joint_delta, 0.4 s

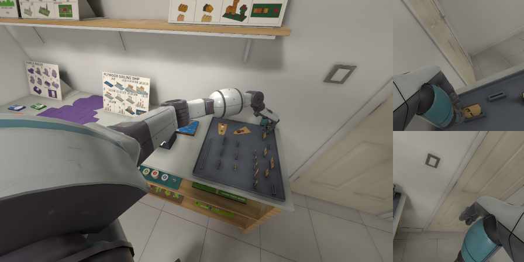R joints 109 56 -51 119 -108 102 -127, 648 -246 496, 0 0 -100, 100 0 0, 119, tips 21 -14 152, 30 130 154, 6 130 155. L joints 84 36 -62 65 87 -51 -32, 914 210 57, 5 -8 -100, -68 73 -9, 0, tips 21 -50 153, 25 -69 155, 9 -54 83. Torso joints 475. Base. Head 48 44. Camera 174 61 640, 49 53 -69, 74 -68 0

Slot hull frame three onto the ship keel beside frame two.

R501500500501500501501500 L526527497547499474540500t501494498i501505498m500499498 B500500500
